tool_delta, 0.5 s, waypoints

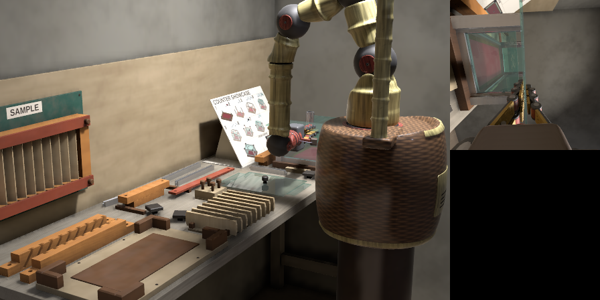R 322 526 2369, 51 0 86, 0 -100 0, 3. Base. Camera 1556, 0 25 97, 100 1 0

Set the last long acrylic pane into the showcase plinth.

R514584511517499517497 B500500500
